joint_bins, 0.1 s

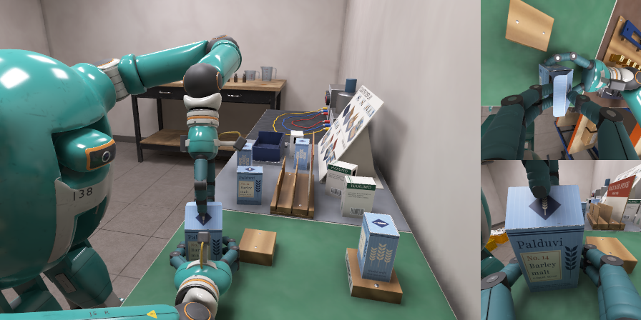R joints 67 63 -73 90 -11 55 158, 443 -75 41, -17 97 -18, 98 18 2, 64, tips 0 -56 147, 12 26 150, -12 26 150. L joints 115 45 -84 110 -84 58 14, 425 -67 127, 10 -38 -92, 22 -89 39, 19, tips 0 19 146, 12 -17 146, -12 -17 147. Torso joints 446. Base. Camera 599 -563 411, -19 92 -35, 98 21 1

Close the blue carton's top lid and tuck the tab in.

128 128 128 128 128 128 128 99 128 128 128 128 128 128 128 128 128 128 132 127 132 128 127 128 36 128 128 128 128 128 128 128 128 128 128 128 128 128
